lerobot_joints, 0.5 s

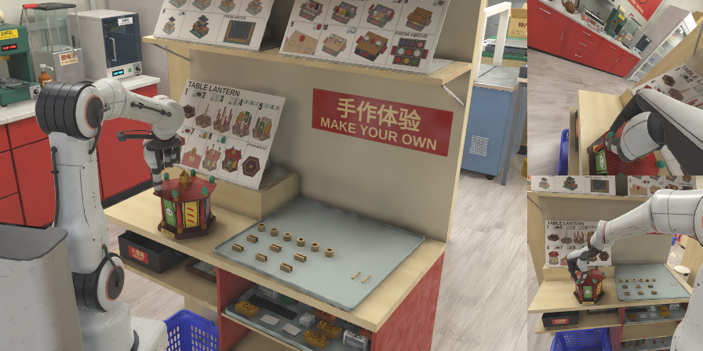R joints 2 -3 116 22 43 -64, 586 74 159, 3 2 -100, 87 49 4, 1, tips 22 51 176, 23 83 178, 10 64 89, -14 61 79, -31 59 72. Torso joints 453. Base. Camera -814 -572 831, 90 21 -39, 22 -97 0
{"j1.pos": 2.0, "j2.pos": -3.4, "j3.pos": 116.3, "j4.pos": 21.8, "j5.pos": 43.1, "j6.pos": -64.0, "grip.pos": 1, "thumb_x.pos": 21.6, "thumb_y.pos": 51.1, "thumb_z.pos": 176.3, "index_x.pos": 22.8, "index_y.pos": 82.8, "index_z.pos": 178.2, "middle_x.pos": 9.6, "middle_y.pos": 64.4, "middle_z.pos": 89.1, "ring_x.pos": -14.1, "ring_y.pos": 61.0, "ring_z.pos": 79.4, "little_x.pos": -31.1, "little_y.pos": 59.0, "little_z.pos": 72.0, "t1.pos": 453.1, "forward.pos": 0.0, "left.pos": 0.0, "turn_left.pos": 0.0}

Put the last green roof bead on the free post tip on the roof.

{"j1.pos": 2.0, "j2.pos": -3.3, "j3.pos": 116.3, "j4.pos": 21.8, "j5.pos": 43.1, "j6.pos": -64.0, "grip.pos": 6, "thumb_x.pos": 21.3, "thumb_y.pos": 46.2, "thumb_z.pos": 176.5, "index_x.pos": 21.8, "index_y.pos": 86.7, "index_z.pos": 178.4, "middle_x.pos": 9.6, "middle_y.pos": 64.4, "middle_z.pos": 89.0, "ring_x.pos": -14.3, "ring_y.pos": 61.4, "ring_z.pos": 79.1, "little_x.pos": -30.4, "little_y.pos": 58.9, "little_z.pos": 72.0, "t1.pos": 453.0, "forward.pos": 0.2, "left.pos": 0.1, "turn_left.pos": 0.0}
